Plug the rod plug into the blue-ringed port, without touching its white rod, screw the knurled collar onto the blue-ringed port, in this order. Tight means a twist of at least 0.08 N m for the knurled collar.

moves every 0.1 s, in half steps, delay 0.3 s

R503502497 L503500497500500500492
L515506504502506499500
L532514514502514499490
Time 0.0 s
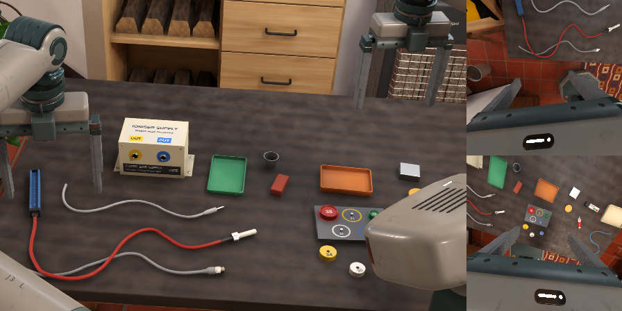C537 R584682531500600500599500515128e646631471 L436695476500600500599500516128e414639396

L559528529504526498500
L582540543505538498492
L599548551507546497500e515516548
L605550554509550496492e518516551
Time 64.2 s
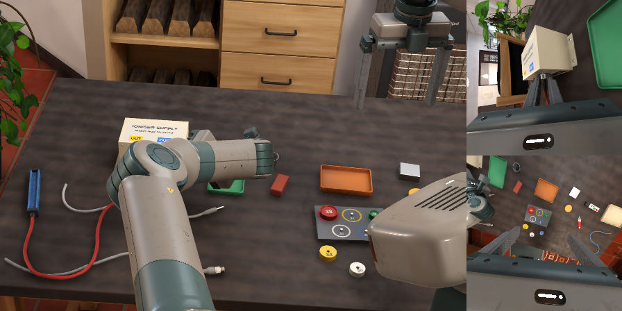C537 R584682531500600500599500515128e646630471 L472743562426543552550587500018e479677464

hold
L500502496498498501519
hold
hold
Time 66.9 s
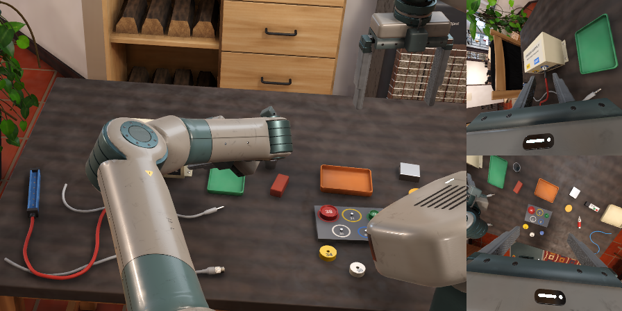C537 R584682531500600500599500515128e646630471 L485729550440561552571570499045e468662459

L511464484499500478500
L510476489500500485500
L506486493500498491500
hold
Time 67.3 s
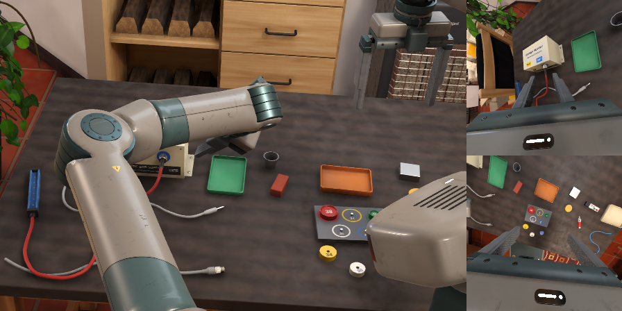C537 R584681531500600500599500515128e647630471 L487720547453572552583556499045e461658455

hold
hold
hold
hold
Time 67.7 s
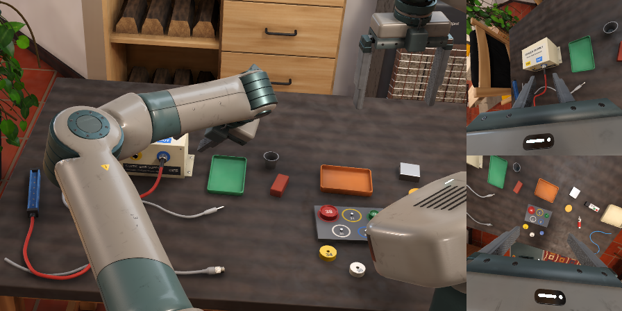C537 R584682531500600500599500515128e646630471 L488717545458575551587550499045e459656453

hold
hold
hold
hold
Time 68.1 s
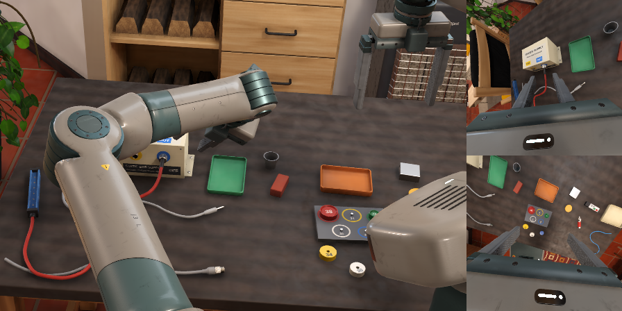C537 R584682531500600500599500515128e646630471 L488717545458575551587550499045e459656453

hold
hold
hold
hold
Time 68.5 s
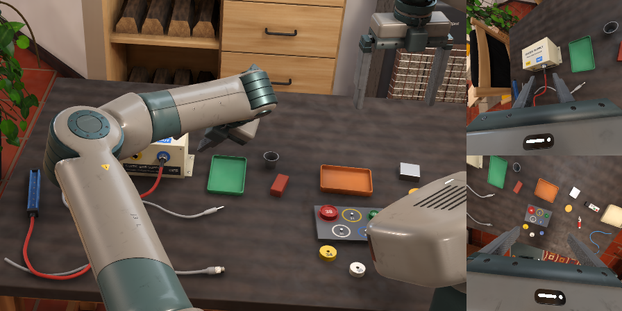C537 R584682531500600500599500515128e646630471 L488717545458575551587550499045e459656453

done
